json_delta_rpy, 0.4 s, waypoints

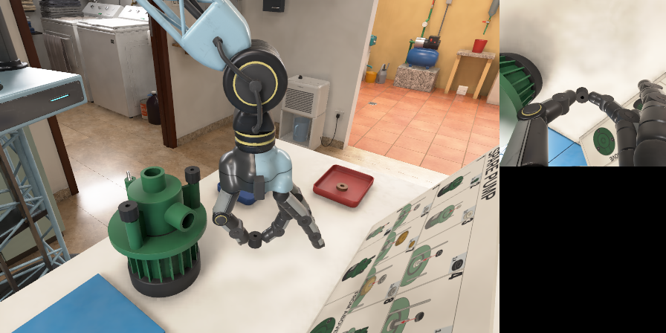R 772 -14 86, 4 2 -100, 91 42 5, 20, tips 0 -23 175, 30 103 172, 0 20 177, -30 105 172. Base. Camera 896 -412 467, -29 81 -51, 94 35 3

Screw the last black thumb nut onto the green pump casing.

{"arm": {"position": {"x": -10.6, "y": -3.0, "z": 98.6}, "rotation": {"roll": 0.0, "pitch": 0.3, "yaw": 6.4}, "grip": 0.03, "thumb": {"thumb_x": 0.0, "thumb_y": 13.4, "thumb_z": -4.8}, "index": {"index_x": 0.0, "index_y": -7.8, "index_z": 3.6}, "middle": {"middle_x": 0.0, "middle_y": -19.6, "middle_z": -7.3}, "ring": {"ring_x": 0.0, "ring_y": -6.9, "ring_z": 4.2}}}
